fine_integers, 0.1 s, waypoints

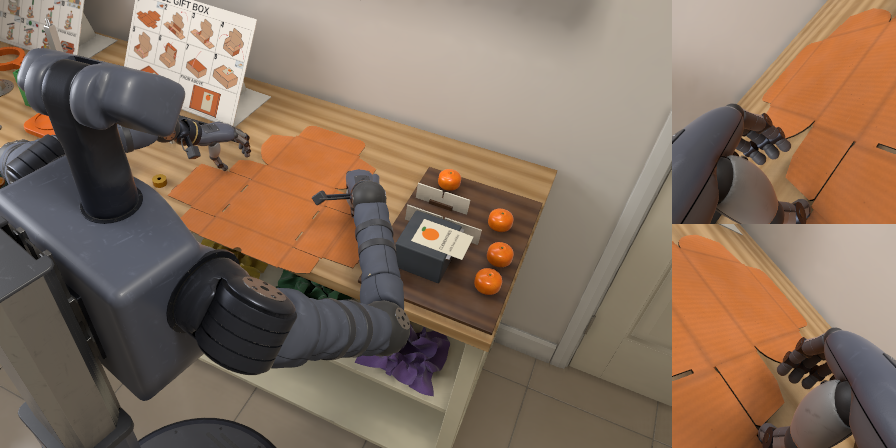R 651 47 825, 23 21 -95, 70 65 31, 50, tips 14 15 124, 21 80 125, 4 80 125, -12 81 122, -28 82 109. L 574 380 825, 30 -8 -95, -91 28 -31, 51, tips 15 -15 124, 21 -80 125, 4 -80 126, -12 -81 122, -28 -83 109. Base. Camera -226 -604 1815, 56 45 -70, 64 -77 2
65063,4747,82488,11900,27357,4350,5041,1431,1465,12413,2093,8010,12540,409,8000,12508,-1242,8089,12170,-2792,8233,10874,57444,37996,82523,-17424,23467,-3644,5062,1526,-1455,12449,2094,-7990,12508,408,-8044,12550,-1236,-8114,12166,-2770,-8290,10923,0,0,0

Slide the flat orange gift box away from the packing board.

61246,4197,82371,12045,27398,4405,5281,1547,1088,12496,2091,7995,12539,406,8020,12523,-1245,8071,12168,-2793,8307,10881,53629,37440,82402,-17505,23557,-3748,5418,1593,-1080,12469,2091,-8018,12552,413,-7969,12533,-1244,-8209,12161,-2762,-8290,10943,-3,0,-2
